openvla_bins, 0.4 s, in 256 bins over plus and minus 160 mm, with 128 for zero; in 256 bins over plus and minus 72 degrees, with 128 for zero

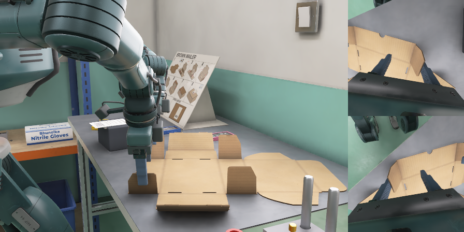R -66 116 828, 3 88 48, 3 -48 88, 75. L -56 67 1042, 1 100 -4, 4 4 100, 75. Base. Camera 358, -1 -97 -22

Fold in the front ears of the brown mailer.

128 127 129 129 128 128 173 128 127 126 127 128 128 174 128 128 128
